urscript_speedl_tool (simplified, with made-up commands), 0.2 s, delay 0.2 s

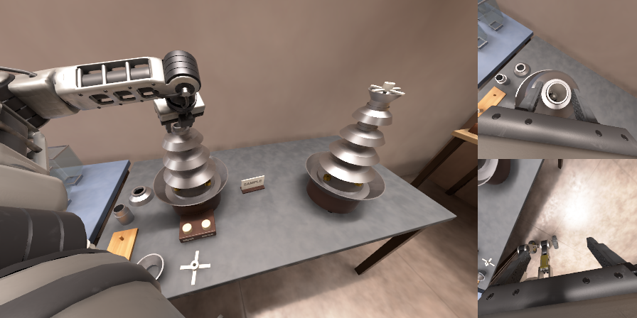R 444 211 49, 0 100 0, 85 0 -52, 110. L -182 218 447, -36 76 53, 82 -1 57, 55. Base. Head 31 38. Camera 574, 0 61 79, 100 0 0

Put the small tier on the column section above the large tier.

right: speedl(in_tool([0.000, 0.000, 0.000, 0.00, 0.00, 0.00]), a=5)
right: rq_move(0)
left: speedl(in_tool([-0.002, 0.001, 0.005, 0.02, 0.00, 0.01]), a=5)
left: rq_move(81)
set_base([0.000, 0.000, 0.00])
set_head([0.00, 0.00])
